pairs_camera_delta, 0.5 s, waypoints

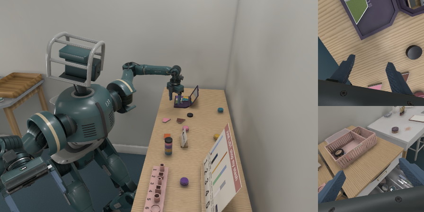R -327 268 660, 64 70 -30, -69 37 -62, 110. L 106 -37 1575, 1 86 51, 70 36 -62, 64. Base. Camera 831, -1 -87 -50

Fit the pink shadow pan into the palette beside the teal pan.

R: position x=+0 y=+0 z=+0 rotation rx=+0.0 ry=+0.0 rz=-0.1 | L: position x=-55 y=+83 z=-85 rotation rx=-1.0 ry=-31.4 rz=-18.5
